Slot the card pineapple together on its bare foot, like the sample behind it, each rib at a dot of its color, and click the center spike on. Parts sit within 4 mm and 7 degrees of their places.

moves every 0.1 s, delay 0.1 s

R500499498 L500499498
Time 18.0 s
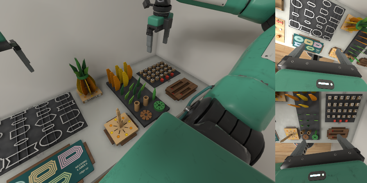C546 R522568389501600499567500574110e604524347 L405560321500600500567500574110e376518233

B501500497
B502500488
B504501476
B506501464
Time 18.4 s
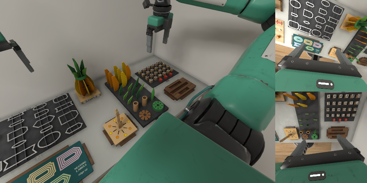C546 R522568389501600499567500574110e604524348 L405560321500600500567500574110e377518232

R501499499 B508501454
B509501445
B510502437
B511502431
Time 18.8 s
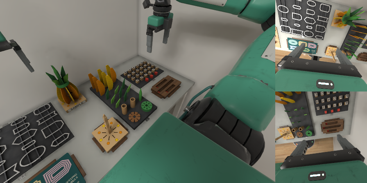C546 R522568389501600499567500574110e605524347 L405560321500600500567500574110e376518233

B512502426
B513501424
B513501424
B513501424
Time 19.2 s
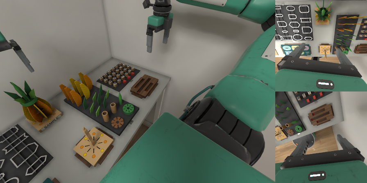C546 R522568389501600499567500574110e601524349 L405560321500600500567500574110e377518229

B512502428
B511502433
B510501440
B508501449
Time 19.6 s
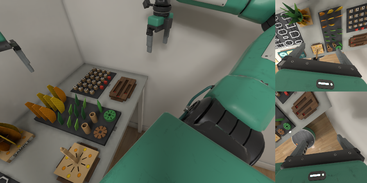C546 R522568389501600499567500574110e602524348 L405560321500600500567500574110e376518230

B506501459
B505501470
B503501482
B501500493
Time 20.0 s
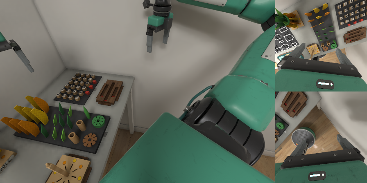C546 R522568389501600499567500574110e604524346 L405560321500600500567500574110e376518233

hold
hold
hold
R500498498
R500494498e499495501 L500494498e501496502
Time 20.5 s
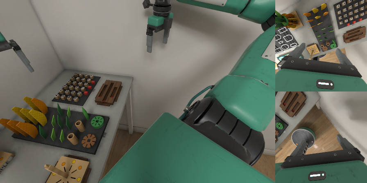C546 R522568389501600499567500574110e604524347 L405560321500600500567500574110e376518233

R500487498e499487501 L500487498e501488502
R501479498e498481501 L500479498e501482502
R501474498e498477501 L500474498e501480502
R500475498e498477501 L500475498e501479502
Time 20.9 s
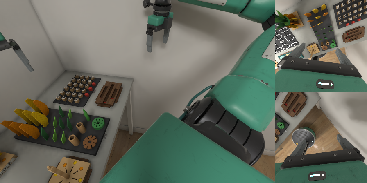C546 R522567389501600499567500574110e604524346 L405559321500600500567500574110e376518233

R500477499e498478501 L500477498e501479502
R500480499e498480501 L500480498e501482502
R500481498e499481501 L500481499e501483503
R500480498e499481501 L500481499e500482503
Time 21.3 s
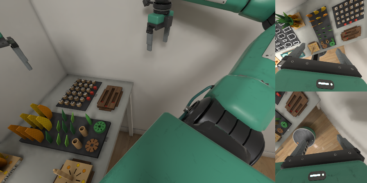C546 R522566389501600499567500574110e604523346 L405558321500600500567500574110e377517233

R501478498e499479501 L500479498e500481502
R501480498e499480501 L500481498e500481502
R500486498e499484502 L500487498e499484502
hold
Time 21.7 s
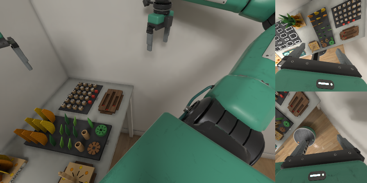C546 R522567389501600499567500574110e604523346 L405558321500600500567500574110e377518233

hold
L500499498
hold
hold
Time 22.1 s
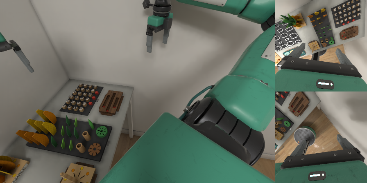C546 R522568389501600499567500574110e604524347 L405560321500600500567500574110e376518233

L503503496500500500460
L506511495500499500460
L511528492499497498460
L516544489497495496460
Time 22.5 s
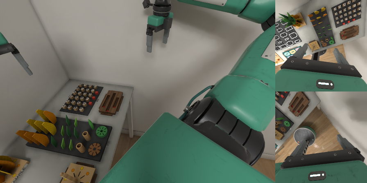C546 R522568389501600499567500574110e604524347 L406562320500600500566500575082e376519233

L519555487495491494500e491526505
L521559487494488491500e492528506
R501499498 L522560487493486489500
L522560487493484488500
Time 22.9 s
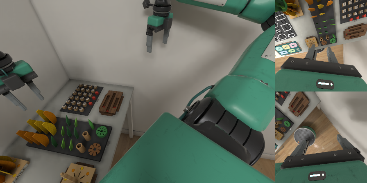C546 R522568389501600499567500574110e604524347 L414585316509599494556500583042e372530234

L521559487494484488500
L520560487495484488500e491540497
L520560489496485488500e493542497
L520559490497487489500e495544497
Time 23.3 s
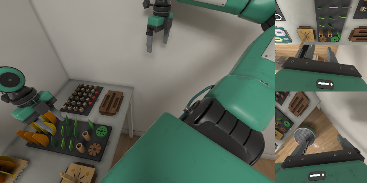C546 R522568389501600499567500574110e604524346 L422609312527596489538500593042e367548233

L518556490498490491500e497541496
L514549492499492494500e499534497
L509535494500496497500
L505521496
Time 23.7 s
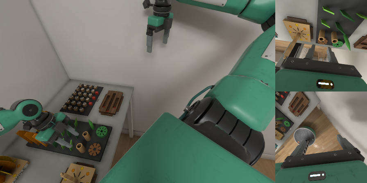C546 R522568389501600499567500574110e605524347 L431637308544590492519500598042e366565232

L502509498
hold
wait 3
L500499498
L500498497
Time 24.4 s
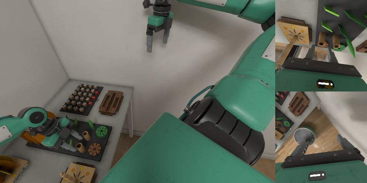C546 R522568389501600499567500574110e604524347 L432643307544589492518500598042e366568232

hold
hold
hold
L501506500500499500500
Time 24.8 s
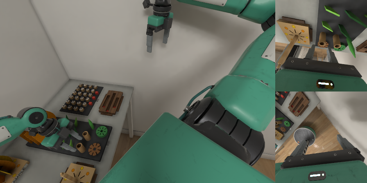C546 R522568389501600499567500574110e604524347 L432643307544589492518500598042e366568232

L501513500
L501516499
L500515499
L500511499
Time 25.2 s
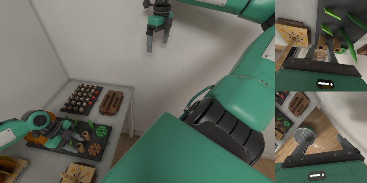C546 R522568389501600499567500574110e604524347 L433648307545589492518500598042e366571232

L500507499
hold
hold
L500499498500500500482
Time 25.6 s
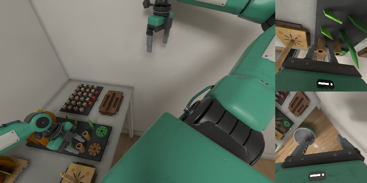C546 R522568389501600499567500574110e604524347 L432651307545589492517500598042e367574233

hold
hold
hold
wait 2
L500491499
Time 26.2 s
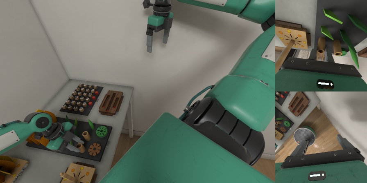C546 R522568389501600499567500574110e604524347 L432651307545589492517500598026e367574233

L500481499e498488499
L500470498e497480499
L500461496
L501451490
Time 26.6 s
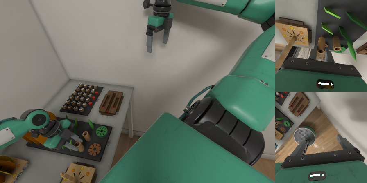C546 R522568389501600499567500574110e605524347 L432644307545589492517500598026e366569232

L502445484
L503445474e491470479
L504450466e491471475
L504457458e490474468
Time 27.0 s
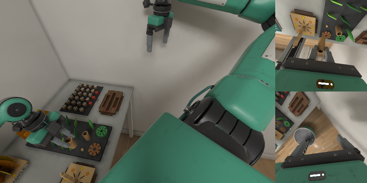C546 R522568389501600499567500574110e604524346 L433621300544589493517500598026e362556225

L504466453
L504483454
L504500460
L503514475
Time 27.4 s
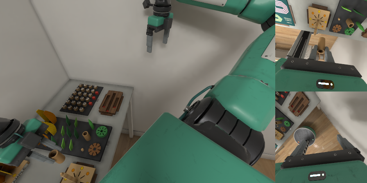C546 R522568389501600499567500574110e604524347 L435608282544589493517499598026e358548210

L501522489
L500518497
L500511499
hold
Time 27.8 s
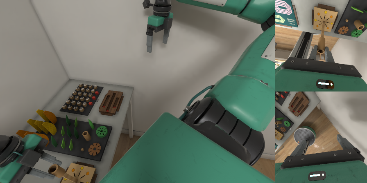C546 R522568389501600499567500574110e604524347 L436614276544589492517500598026e357552206

hold
L500499498
hold
L500500499
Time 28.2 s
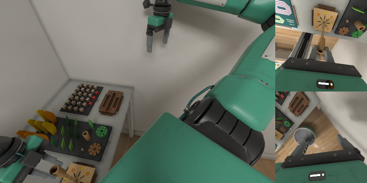C546 R522568389501600499567500574110e604524347 L436616275544589492518500598026e357552206

L500503499
L500506498
L500511498
L500516498
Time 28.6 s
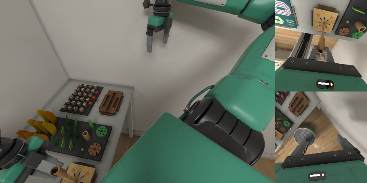C546 R522568389501600499567500574110e604524347 L436618275544589492518500598026e357553206

L500524499
L500531499e501515506
L500535499e501516505
L500535498e501519504
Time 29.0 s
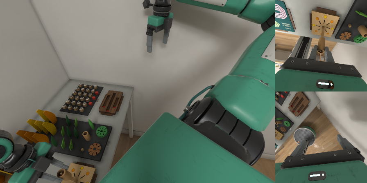C546 R522568389501600499567500574110e604524347 L436630276545589492518500598026e357559207

L500535498e502520505
L500534498e502517505
L500528498e502515504
L500521499
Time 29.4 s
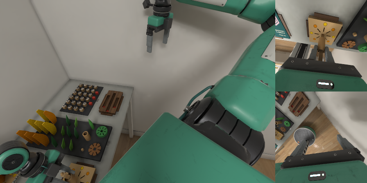C546 R522568389501600499567500574110e605524347 L436646275545589492518500598026e358567209

L500513499
L500507499
L500502499
hold
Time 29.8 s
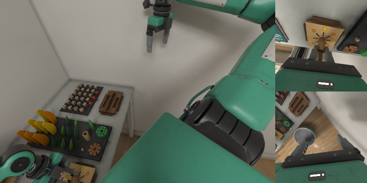C546 R522568389501600499567500574110e604524347 L436651276545589492518500598026e358571210

hold
L500500498500500500510
hold
hold
hold
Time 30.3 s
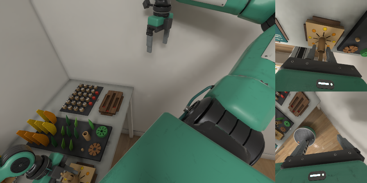C546 R522568389501600499567500574110e604524347 L436651275545589492518500598036e358571210

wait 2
L494494501
L486487502
L479481503
L476478505
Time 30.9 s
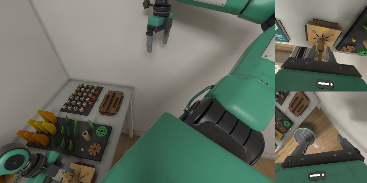C546 R522568389501600499567500574110e604524347 L431648276544589492517500598036e358569208

L479478512
L486481520
L505492531e507495531
L523503539500500500536
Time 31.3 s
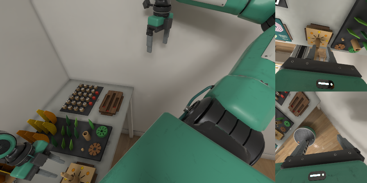C546 R522568389501600499567500574110e605524347 L424639284545589492517500598036e357565208

L535512541
L540518537501500501500
L539522531
L532522525e521516536
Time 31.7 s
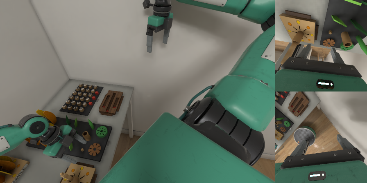C546 R522568389501600499567500574110e604524346 L439645301544589492518500598072e364569228

L522519516e516511525
L512514507
L504507501
L501502499
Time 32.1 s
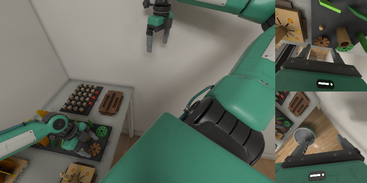C546 R522568389501600499567500574110e604524346 L447653307544589492518500598072e371574240

hold
hold
L500508499
L500516498
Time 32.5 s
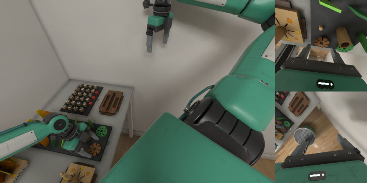C546 R522568389501600499567500574110e604524347 L447653308544589493518499598072e371575240

L500516498
L500510499
L500504499
hold
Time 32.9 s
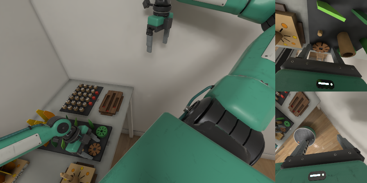C546 R522568389501600499567500574110e604524347 L447660308544589492518500598072e372579240

hold
L500499499501500500483
hold
hold
hold
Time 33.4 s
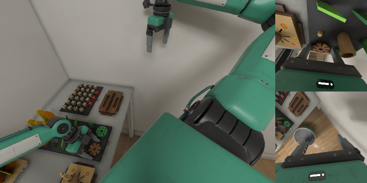C546 R522568389501600499567500574110e604524347 L447660308544590493518499598072e372579240

hold
hold
hold
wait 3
L500490498
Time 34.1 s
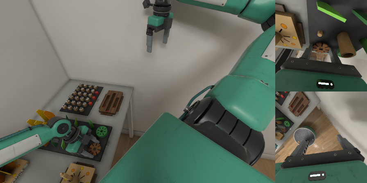C546 R522568389501600499567500574110e604524347 L447660308544590493518499598058e372579240

L499479497
L498464492
L496452486e488470488
L492447479e486467482
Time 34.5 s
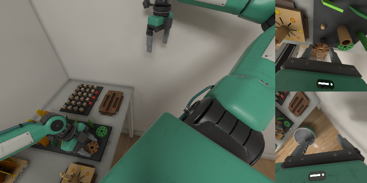C546 R522568389501600499567500574110e604524346 L447648305544590493518499598058e370574238

L490447473e485468476
L488450468e483472469
L487454464499500499500e484475463
L486461461e486477461
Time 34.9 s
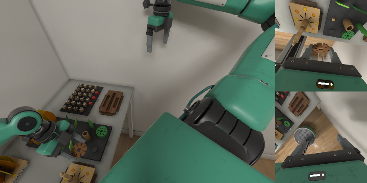C546 R522568389501600499567500574110e604525347 L442626294544590494517498598058e363560227

L485471459
L487489465500500500500
L490509472
L495520483
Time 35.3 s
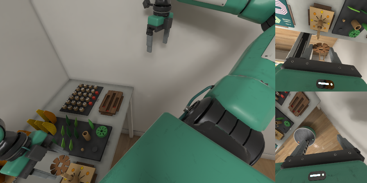C546 R522568389501600499567500574110e604524347 L437616280544590494517498599058e358552210

L498524493
L500519498
L500511499
hold
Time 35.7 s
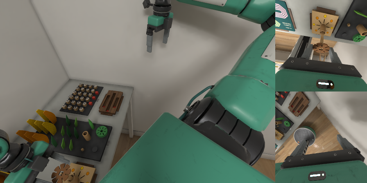C546 R522568389501600499567500574110e605524347 L435626275544589493517499598058e357557206

hold
hold
L500500499
hold
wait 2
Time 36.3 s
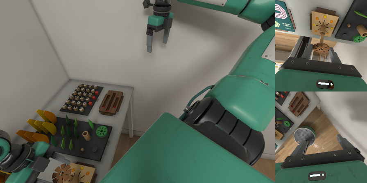C546 R522568389501600499567500574110e604524347 L435627276544589493517499598058e357558206

L500500498
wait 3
L500503499
L500507499
L500512499
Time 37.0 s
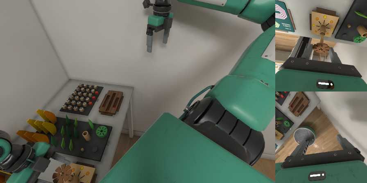C546 R522568389501600499567500574110e604524347 L435628276544589493517499598058e357558206

L500517499
L501526499e501511505
L501532499
L500530499
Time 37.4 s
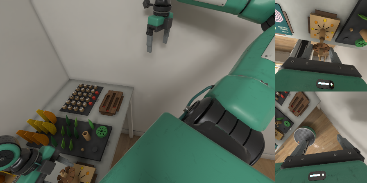C546 R522568389501600499567500574110e604524347 L435638276544589493517499598058e357563208

L500523498
L500514498
L500508498
hold
